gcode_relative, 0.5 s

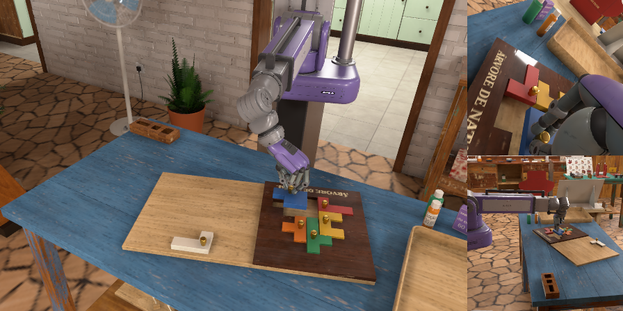R 611 7 78, 4 -1 -100, 32 95 1, 6, tips 15 35 122, 24 53 121, 7 59 123, -8 29 65, -17 31 57. Camera 1398 -34 661, -83 -11 -54, -15 99 3

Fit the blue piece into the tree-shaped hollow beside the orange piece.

G91 G1 X-0.6 Y1.9 Z-11.1 A0.1 B-0.1 C0.6 S0.0
